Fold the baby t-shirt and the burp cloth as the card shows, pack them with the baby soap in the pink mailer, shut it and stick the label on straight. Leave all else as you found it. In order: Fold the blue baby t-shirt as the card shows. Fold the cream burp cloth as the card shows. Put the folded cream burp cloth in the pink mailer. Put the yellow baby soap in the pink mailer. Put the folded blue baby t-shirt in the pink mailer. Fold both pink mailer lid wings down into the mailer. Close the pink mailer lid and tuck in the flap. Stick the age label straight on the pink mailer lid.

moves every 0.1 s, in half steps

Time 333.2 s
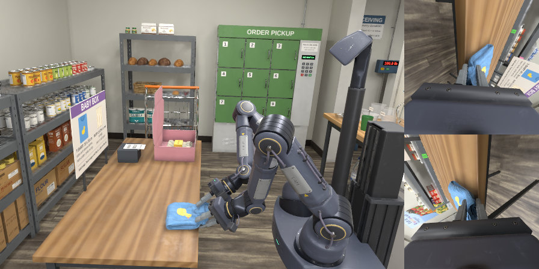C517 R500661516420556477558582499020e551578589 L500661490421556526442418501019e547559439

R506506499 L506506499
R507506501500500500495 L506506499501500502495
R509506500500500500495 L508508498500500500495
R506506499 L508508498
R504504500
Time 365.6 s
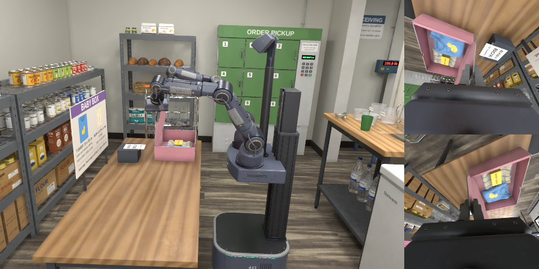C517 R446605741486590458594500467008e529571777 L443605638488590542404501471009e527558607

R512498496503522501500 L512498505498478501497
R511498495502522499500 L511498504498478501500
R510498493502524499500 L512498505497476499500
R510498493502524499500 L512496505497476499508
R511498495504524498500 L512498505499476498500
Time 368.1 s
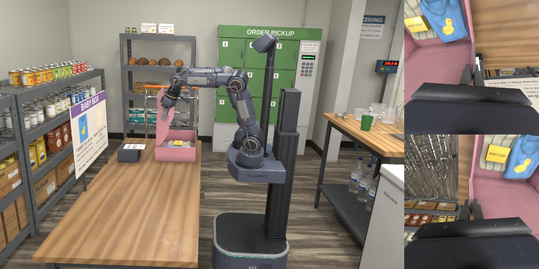C517 R454605732466594493520500402008e545553767 L452605646466594508475500403007e545546615

R504498485501526497500 L504500512500472496500
R502498486501526497500 L503498514500474496500
R502498486501528497500 L503500514498474496500
R502498486501528497500e480506487 L502500513499472498500
R500498487498528496500 L502500513501472497500
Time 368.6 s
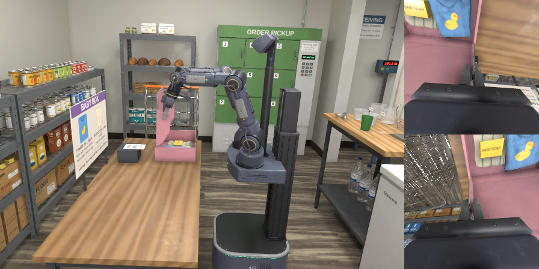C517 R454605728469595503491500400008e542553762 L452605650468595499504500400007e543546620

R501498488498526496500 L502500513501476497500
R500498491 L502498508501484497500
R502498495500504500500
hold
hold
R502498499500500500540 L503498501500502500540
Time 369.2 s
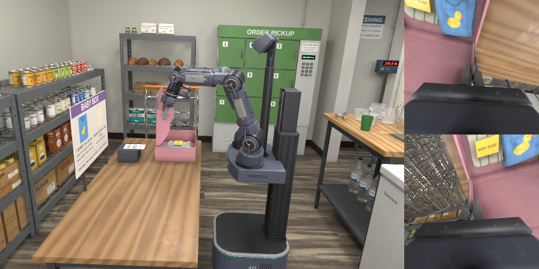C517 R454605727470595505482500402008e540554761 L452605651470595496514501401007e542546622

R502498499500500500540 L503498501500500500540
R502498499500500500540 L503498501500500500540
R502498499500500500540 L503500501500500500540
R502498499500500500540 L503500501500500500540
R502498499500500500540
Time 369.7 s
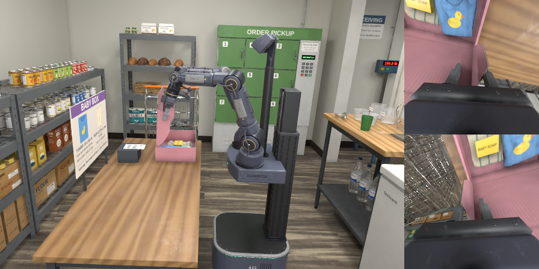C517 R454605727470595505482500402042e540554761 L452605651470595497513501401057e542546622

R502498499500500500528 L502498499
hold
hold
hold
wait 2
R504500498501500502488 L504498500499498503487
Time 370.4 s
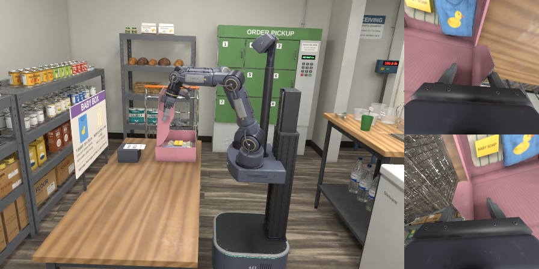C517 R454605727470595505482500402070e540554761 L452605651470595497513501401070e542546622

R505500497502500504475 L508500498499498503475
R507500496 L511500499499498503500
R505500497499502503465 L508498498499496503468
R504500496500502504500 L508500498501496502500
R504500496500500504481 L509500500502496504484
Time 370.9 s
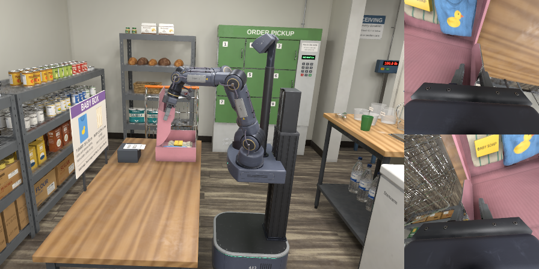C517 R455605726468594506481500402033e542553761 L453605651468595495516500401033e544546622

L509500500500496504500
R505500497499500503489 L509500500499498503489
R505500497 L509500500499498503500
R504500496502500504500 L508500498500496504500
hold
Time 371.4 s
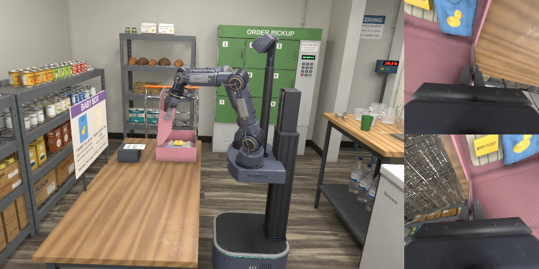C517 R455605725465594506482499402009e544552761 L455606650465593494519501402009e547545621

R504498498 L504498500
R508500498499502503500 L508500503501500502500
R513502500499502507500 L514502502501500506500
R518504500499500512500 L518504500501500511500
R520506499500500513500 L520506499500500513500
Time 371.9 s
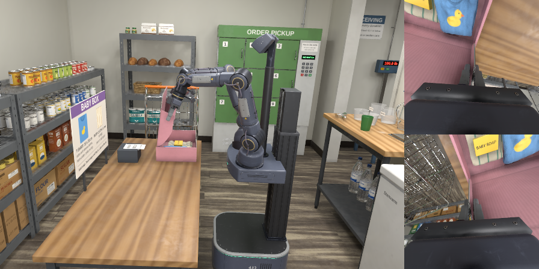C517 R457606725460592506481498402009e548550762 L457606650461592495519502402009e550544619

R524508499500500513500 L522508500500500513500
R526510498501500515500 L525510501501500515500
R526510498499500516500 L525510501500500518500
R524512499499500516500 L524512499500500518500
R525514501499500516500 L525512501501500515500
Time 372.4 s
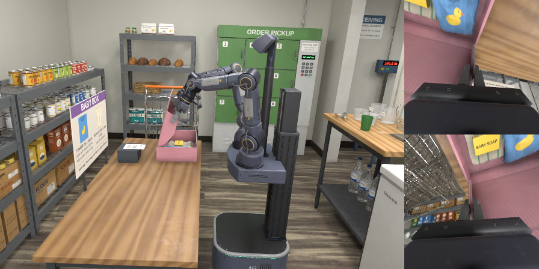C517 R463609725448585506482495402009e560547763 L463609651447585495518505402009e560543614

R524514499500500518500 L524514499501500515500
R524512499499500516500 L522514500500500518500
R522514500501500515500 L522516500500500518500
R522516500499500516500 L524516499501500515500
R520514499499500516500 L520514499500500513500
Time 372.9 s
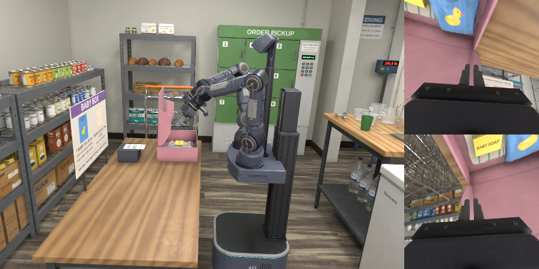C517 R469614725435576505483492402008e570545763 L469614651435576495517508402009e566543609

R513510500 L513508498500500509500
L504502500500500504500
L502500499
hold
R501496502501498502503 L502498499500502500503
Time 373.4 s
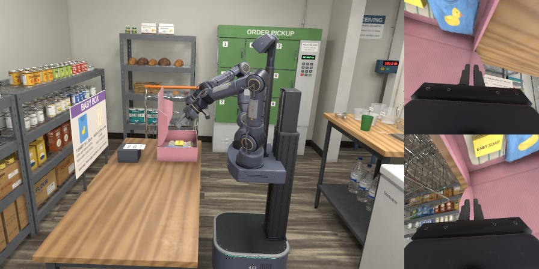C517 R471615725432573505483491402008e572545763 L471615650432573495517509402009e568543608

R501494506506486504500 L502494495496514502500
R502492513511472504507 L504492489490526503507
R504492513513466503500 L504490485488532504500
R503492514513466503504 L504490485488534504503
R503492514513466503500 L504492485487534504500
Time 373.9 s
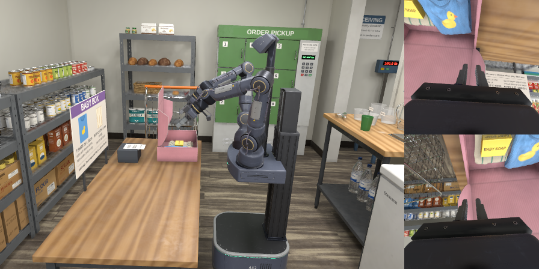C517 R471614727430571496504499400019e578545763 L471614648430571504497502400019e573545604

R503490514511466504504 L504492485487532504504
R503490514511466504500 L505492487488532504500
R503490514513466505503 L503492487487532502504
R503492514513464505500 L502490486487534504500
R503492514513466505504 L505490487488534504504
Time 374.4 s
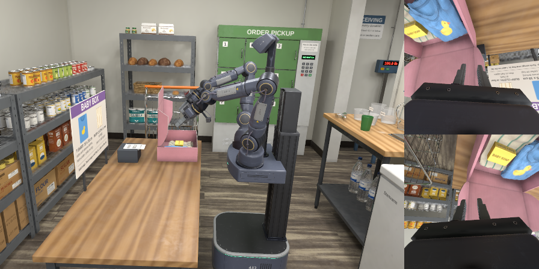C517 R471612732431570480538511408026e583544762 L471611644431570519464489407027e578546600

R503492514513466505500 L506492486488534504500
R503492514513466503504 L505492487487534504503
R504492513513466503500 L505492487487534504500
R504492513513466505504 L505492487487534504504
R504492513512466505500 L505492487488532504500
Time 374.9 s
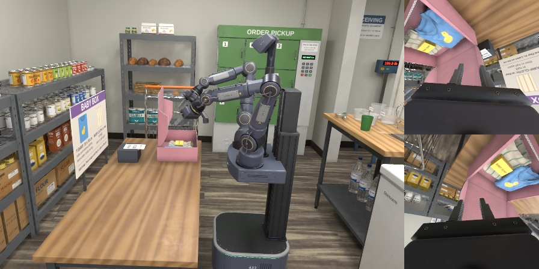C517 R471610736437571469561522424038e583544762 L472610640436571530440479423037e581548597

R504492513512466505503 L506492486488534504504
R504492513513466503500 L506494486487534504500
R505492515513466503504 L506494486487532504503
R504494516513466505500 L506492486487532504500
R504494518513466505504 L506492486487534504504
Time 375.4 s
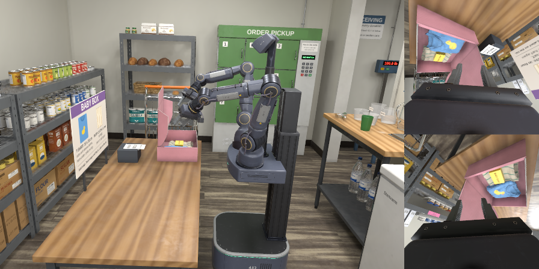C517 R472608740447573457582532453045e579545763 L473608636446573541419468451045e580548597

R506494517513466503500 L505494484488534504500
R505492515511466504503 L505494484487534502504
R506492517511466504500 L507492483487534504500
R506494517513468503504 L508492485487532504504
R506492517513466505500 L507492483488532504500
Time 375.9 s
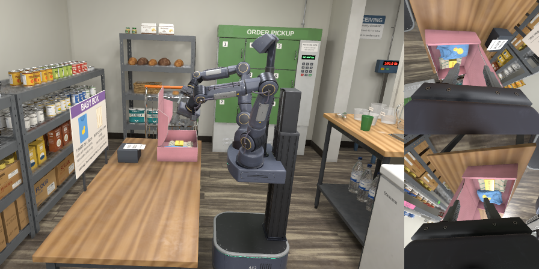C517 R473606744458576451591538482056e573545765 L475606632457576548410462480056e576546600

R501494515511468504500 L504494485489530501500
R482494509501480493500 L484496490498520492500
R465494502492492484500 L465496497508510485500e413478586
R470498499494498487500 L468496503508504489500
R490498498 L489498501503500496500
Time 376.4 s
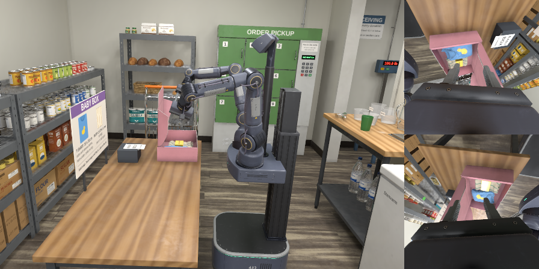C517 R467605747473579445594533501056e561548768 L469605630472579554406467498057e561542615

hold
hold
hold
hold
R500500500 L500498500
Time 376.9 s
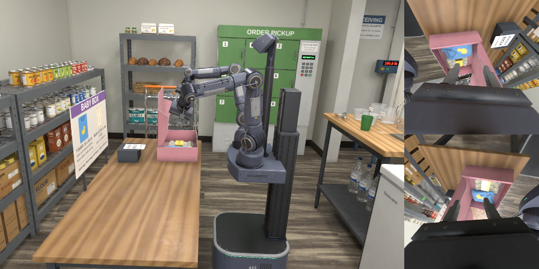C517 R468605747473579445594533501056e561548768 L470605630471579554406467498057e562542614

R500500500
hold
L502500499
hold
hold
R479496499493500490500 L480496501506502490500
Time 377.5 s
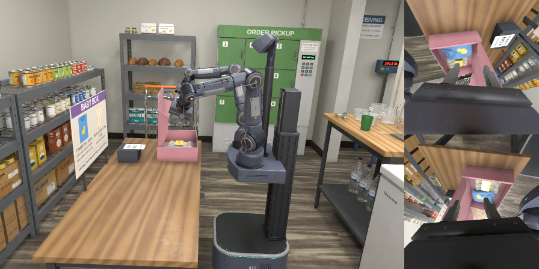C517 R467605747473579445595532501056e561548768 L469605630472579554405468497057e561542615

R457492499488498481500 L458492501511502481500
R444496499487496478500 L444496503514502478500
R451494495485496478500 L450494502514504479500
R453490494485498478500 L453492499516504479500
R449490496487498478500 L451492500516502479500
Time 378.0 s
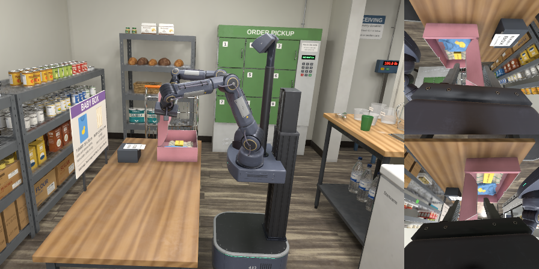C517 R453603746491575434599512500056e538559770 L455603630490575565401489497057e535549623

R449492496488498479500 L450492502514502479500
R454492494488496479500 L453492505513504480500
R472494480491494487500 L470494517509504487500e442548500
R490498467497494495500 L489498532504506494500e473522513
R502494463500494500500 L501496538502506499500e488508517
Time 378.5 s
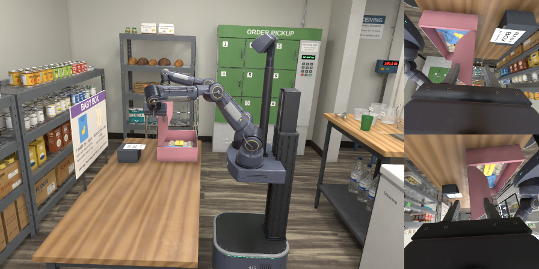C517 R444602742504571429600499504056e518575766 L446602634502571571400502501057e518561623

R500496469500494500500 L503496532502506499500
R501500475499494498500 L503498525500506500500
R508500480500496500500 L507500519
R513498485501496502500 L510498515500504500500
R513498485499496503500 L512498514500504500500
